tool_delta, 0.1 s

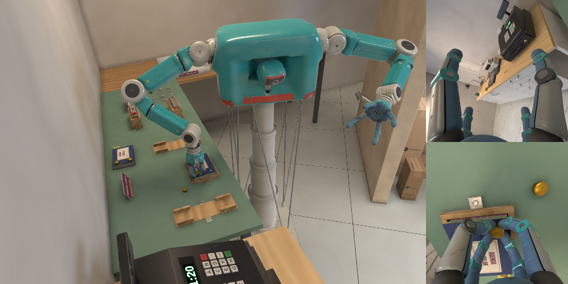R -151 923 1077, 0 100 0, -84 0 54, 14, tips 0 -13 122, 13 0 122, 0 14 122, -14 0 122. L 490 610 904, -61 11 -78, -71 36 61, 126, tips 0 73 123, 73 0 123, 0 -73 123, -73 0 123. Base. Camera 964, -5 57 82, 100 8 0

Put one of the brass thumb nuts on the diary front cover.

R500501502500500525486t500515491i478500486m499479487r521500487 L500500501 B500500500
